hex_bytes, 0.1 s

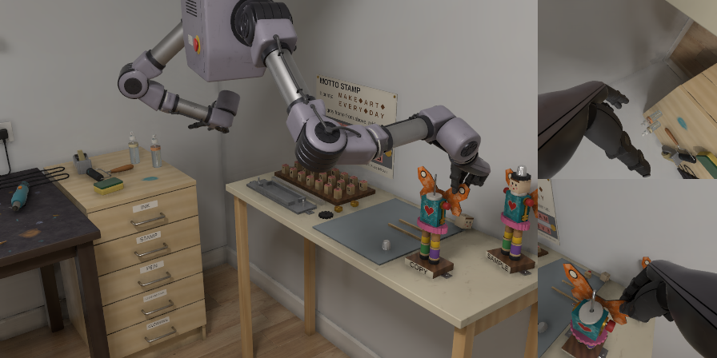R 456 603 1428, -13 95 28, 77 -8 63, 0, tips 15 42 124, 21 54 125, 5 53 125, -12 42 56, -28 40 51. L -261 631 2127, -84 42 33, -45 -24 -86, 96, tips 15 12 123, 26 -105 124, 5 -106 125, -16 -106 122, -40 -102 103. Base. Camera 1643, -1 37 93, 100 3 0

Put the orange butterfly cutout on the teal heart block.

7FA7FD8268067F37F2FFF800800800800800800800800800800800800800800800800800800800800800000800800800800800800800800800800800800800800800800800800
